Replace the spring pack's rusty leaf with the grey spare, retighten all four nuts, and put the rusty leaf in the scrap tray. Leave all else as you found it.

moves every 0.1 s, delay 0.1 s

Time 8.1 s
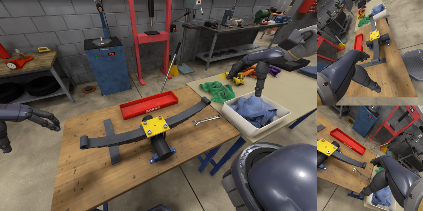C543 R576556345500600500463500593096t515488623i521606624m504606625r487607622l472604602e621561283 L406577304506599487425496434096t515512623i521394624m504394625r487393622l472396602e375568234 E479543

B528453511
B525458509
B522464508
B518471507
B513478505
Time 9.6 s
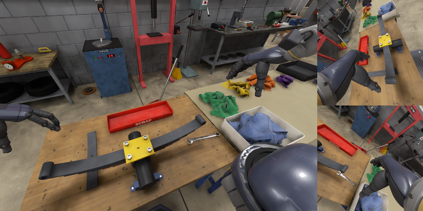C543 R576556345500600500463500593096t515488623i521606624m504606625r487607622l472604602e619561280 L406577304506599487425496434096t515512623i521394624m504394625r487393622l472396602e374568232 E479543

hold
hold
E512507
E537522
E564539
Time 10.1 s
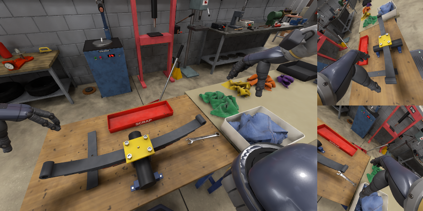C544 R579555343500600500466500594096t515488623i521606624m504606625r487607622l472604602e620561277 L408577307506599487423496436096t515512623i521394624m504394625r487393622l472396602e374568236 E480544

E578547
E570542
E545527
hold
hold
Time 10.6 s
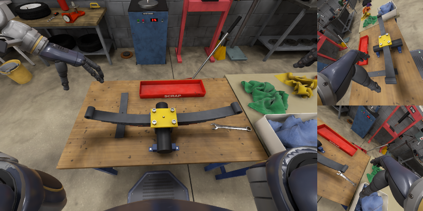C556 R610552314500600500498500600096t515488623i521606624m504606625r487607622l472604602e628558239 L437574337501599486407496464096t515512623i521394624m504394625r487393622l472396602e381565281 E499556

hold
hold
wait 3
Lr500504501
Li501500500m501500500r500524499l501512505
Li502500500m502500500r501558481l504543504
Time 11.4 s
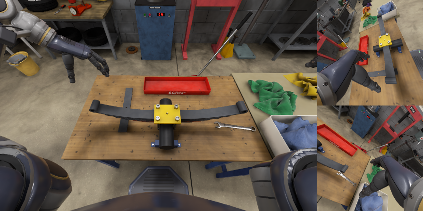C556 R611552313500600500500500600096t515488623i521606624m504606625r487607622l472604602e628558237 L439574338501599486406496466096t515512623i521394624m504394625r488400622l472398603e382565283 E500556

Lr502560455l507563481
Li502500500r503539449l506551456
Ll503524456
Ll500502475
Lr500500498l500499494
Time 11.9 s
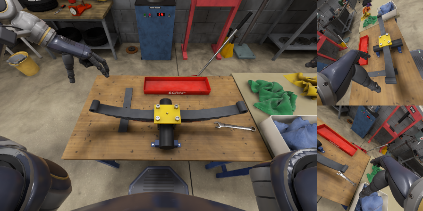C556 R611552313500600500500500600096t515488623i521606624m504606625r487607622l472604602e628558237 L439574338501599486406496466096t515512623i524395624m506394625r490460570l478462563e382565283 E500556

L500504502501501500500t500495501i500509501m500506500r500500496l500499497
L503516513503502501500t500488501i500515501m500512500r500500497
L505529524506504501500i500514500m500512500
L506536530508506501500t500487500i500505500m500512500
L506539532508506501500t500494500i500504500m500505500e510516511
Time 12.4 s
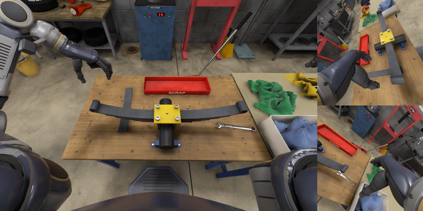C556 R611552313500600500500500600096t515488623i521606624m504606625r487607622l472604602e628558237 L440585348499600494404497471076t515500624i524410625m506407625r490460566l478461560e385571287 E500556

L506539532509505502500t500494500m500505500e510515510
L506539531509506501500t500495500i500504500m500502500r500500499l501500499e512516511
L506539531509506501500t500498500i500501500m500501500
L506539532509506501500m500501500
L506539532509506500500
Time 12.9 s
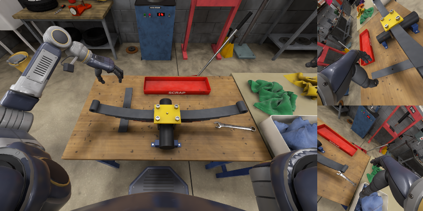C556 R611552313500600500500500600096t515488623i521606624m504606625r487607622l472604602e628558237 L444608367497600509402499482066t515493624i524413625m506411625r490460566l479461559e392580293 E500556

L506540532509505500500
L506540532509505500500e518512513
L506539532509506500500e519508515
L505539532509506500500
L505539530508505500500
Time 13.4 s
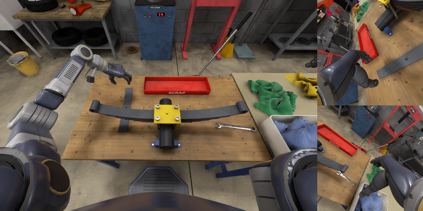C556 R611552313500600500500500600096t515488623i521606624m504606625r487607622l472604602e628558237 L447630386499597525400501493066t515493624i524413625m506412625r490460566l479461559e403587301 E500556

L504536525507504500500
L503530518506503499500
L501517509
hold
L500499499501500500500
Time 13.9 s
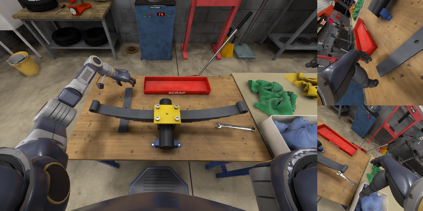C556 R611552313500600500500500600096t515488623i521606624m504606625r487607622l472604602e628558236 L449644394501595532400502498066t515493624i524413625m506412625r490460566l479461559e412590305 E500556

hold
hold
hold
Le498494502
Le494489503
Le494488503
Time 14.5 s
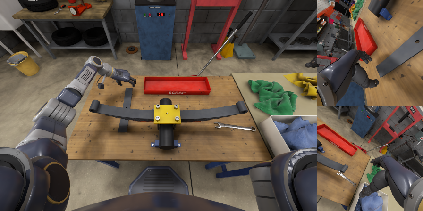C556 R611552313500600500500500600096t515488623i521606624m504606625r487607622l472604602e628558236 L449644394501595533400502498066t515493624i524413625m506412625r490460566l479461559e410588306 E500556

Le495487503
Le495486504
hold
Le499494502
hold
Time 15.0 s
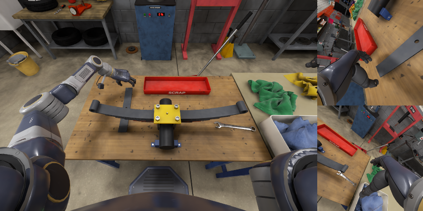C556 R611552313500600500500500600096t515488623i521606624m504606625r487607622l472604602e628558237 L449643394501595533400502498066t515493624i524413625m506412625r490460566l479461559e408582307 E500556

hold
hold
L499511499
L499522499500501500500
L500522499
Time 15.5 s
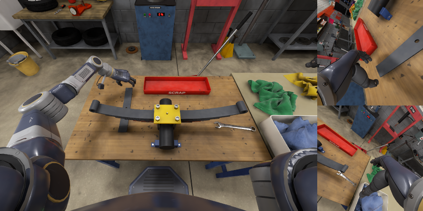C556 R611552313500600500500500600096t515488623i521606624m504606625r487607622l472604602e628558237 L449645395501595533400502498066t515493624i524413625m506412625r490460566l479461559e408582307 E500556

L500515499
L500511499
L499508499
L500505498
hold
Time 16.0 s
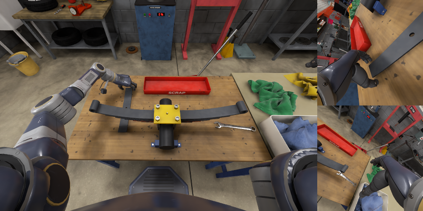C556 R611552313500600500500500600096t515488623i521606624m504606625r487607622l472604602e628558237 L449655395501595533400502499066t515493624i524413625m506412625r490460566l479461559e413587308 E500556

hold
hold
Lt500495500i500505500m500505500
hold
Lt500495500i500505500m500505500
L499499499t500495500i500505500m501505500
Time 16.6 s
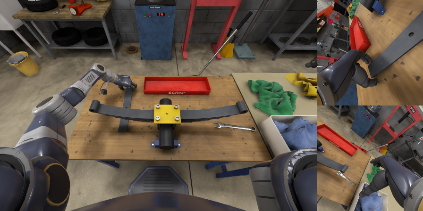C556 R611552313500600500500500600096t515488623i521606624m504606625r487607622l472604602e628558237 L449655394501595533400502499057t515489624i524417625m506417625r490460566l479461559e413587308 E500556

Li500505500m501505500
Lt500496500i500505500m500505500
Lt500496500i500505500m500505500
Lt500496500i500500499m500505500
Lt500496500i500499500m500505500
